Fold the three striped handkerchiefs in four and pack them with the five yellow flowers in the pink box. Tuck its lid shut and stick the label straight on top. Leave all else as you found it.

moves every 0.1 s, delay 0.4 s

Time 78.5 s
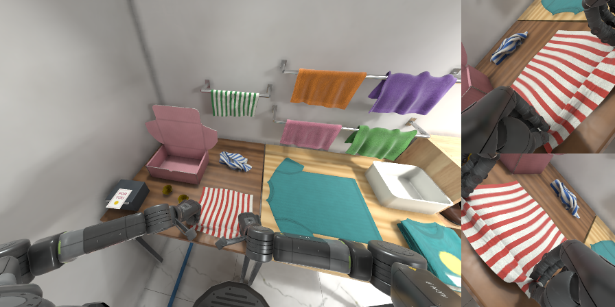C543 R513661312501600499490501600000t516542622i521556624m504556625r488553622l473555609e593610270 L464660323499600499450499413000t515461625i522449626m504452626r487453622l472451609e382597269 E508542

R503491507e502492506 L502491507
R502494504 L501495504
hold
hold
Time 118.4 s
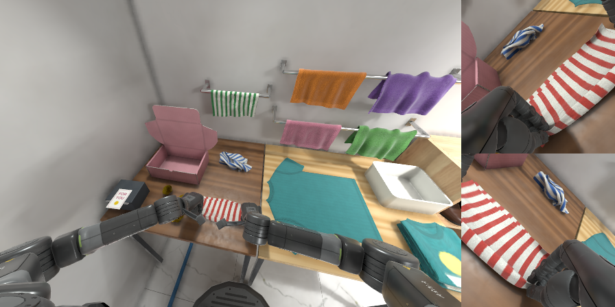C543 R515662322500600500504500600000t516537626i523551626m504551627r488547622l472549609e590611271 L465663333500600500462500407000t514461625i522449626m504450625r487453621l472452610e388603272 E508542

R501498499t500503498i499504501m499505499r499511501l498509501 Lt501500498i499496500m500492500r500491501l498490501
Rt499491499i500515500m500512499r500515500l499519501 L500498498t501511499i499485500m500484500r500479502l499478501
R501498499t499486499i499517499m500516500r500517500l501521500 L500498498t501516500i499486499m500487500r500481500l500480500
R500498499t499485500i499514499m500514500r501510499l502514499 Li500484499m500487501r501487499l501489499
R500498498t500492500i499508499r500509499 L501498499i500491499m500493500l502495499
R500497498l500502500 L500498499r500498499
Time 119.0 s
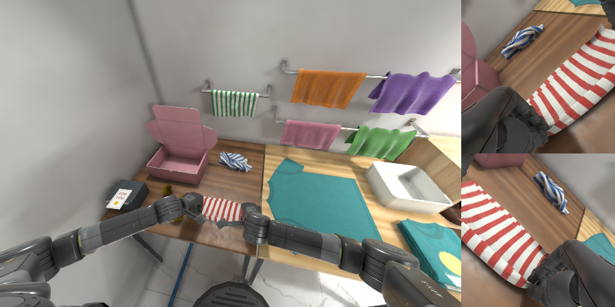C543 R515662322500600500504500600000t516538625i522552626m504553626r487550622l471552609e590611272 L465662333500600500462500408000t514461625i521448626m504449625r487450622l472449610e388603272 E508542

Ri500501500l500501500 L500497499r500499500
R501498499
R501498499 L501498498
L501498498
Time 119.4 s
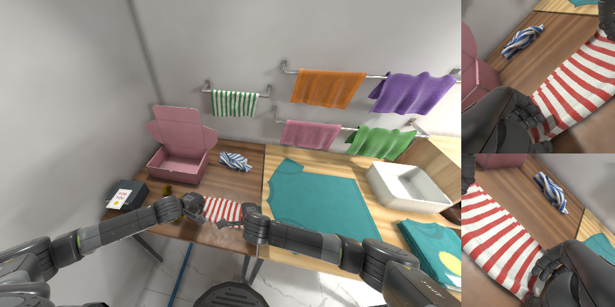C543 R515662322500600500504500600030t515524624i521569625m504569625r488567622l473572609e590611272 L465662333500600500462500407029t515476624i521431626m504432626r488431622l472430610e387603272 E508542

R500498499 L501498498
L501498499
hold
R501499499
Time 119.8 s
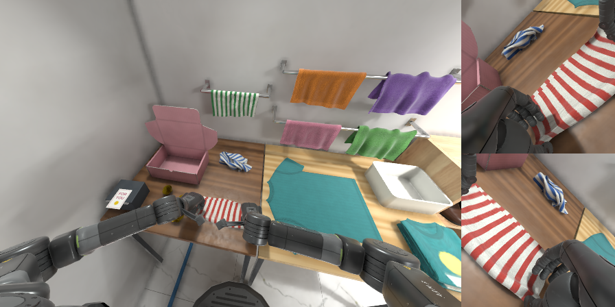C543 R515661321500600500504500600032t515523625i521570625m504570625r487571621l473572609e590611271 L465661332500600500462500407031t515477625i521430625m504430625r488430622l473428610e387602272 E508542

hold
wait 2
R501492500 L501490500t500501500i500498500m500498500r500498500l500498500
R501483500 L501481501
R502477501e503491508 L501476502500503500500i500499500
